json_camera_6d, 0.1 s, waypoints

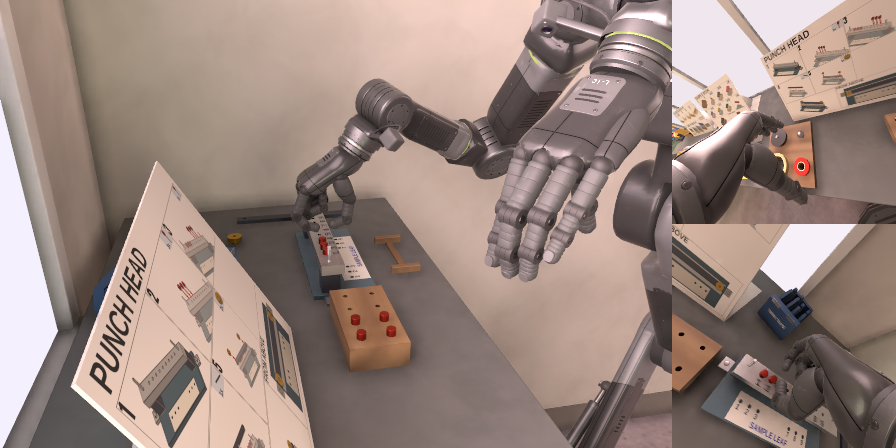R -21 11 925, 1 92 39, -98 10 -20, 7, tips 18 31 107, 20 60 109, 6 45 63, -10 43 56, -22 42 51. L 180 11 482, 2 92 39, 82 -24 53, 96, tips 15 12 123, 21 -106 124, 4 -106 125, -13 -107 122, -28 -104 102. Base. Camera 462, -1 -92 -40
{"right": {"position": [-0.021, 0.011, 0.925], "rotation": [0.219, 0.382, -0.898, -0.976, 0.097, -0.197], "gripper": 0.007, "thumb": [0.018, 0.031, 0.107], "index": [0.020, 0.060, 0.109], "middle": [0.006, 0.045, 0.063], "ring": [-0.010, 0.043, 0.056], "little": [-0.022, 0.042, 0.051]}, "left": {"position": [0.180, 0.011, 0.482], "rotation": [-0.577, -0.313, 0.754, 0.816, -0.240, 0.525], "gripper": 0.096, "thumb": [0.015, 0.012, 0.123], "index": [0.021, -0.106, 0.124], "middle": [0.004, -0.106, 0.125], "ring": [-0.013, -0.107, 0.122], "little": [-0.028, -0.104, 0.102]}, "base": [0.000, 0.000, 0.000]}

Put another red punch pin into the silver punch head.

{"right": {"position": [-0.004, 0.032, 0.858], "rotation": [0.355, 0.365, -0.861, -0.935, 0.150, -0.322], "gripper": 0.013, "thumb": [0.017, 0.027, 0.107], "index": [0.018, 0.067, 0.108], "middle": [0.006, 0.042, 0.071], "ring": [-0.010, 0.041, 0.062], "little": [-0.021, 0.039, 0.056]}, "left": {"position": [0.179, 0.012, 0.483], "rotation": [-0.577, -0.314, 0.754, 0.816, -0.240, 0.525], "gripper": 0.096, "thumb": [0.015, 0.012, 0.123], "index": [0.021, -0.106, 0.124], "middle": [0.004, -0.106, 0.125], "ring": [-0.013, -0.107, 0.122], "little": [-0.028, -0.104, 0.102]}, "base": [0.000, 0.000, 0.000]}
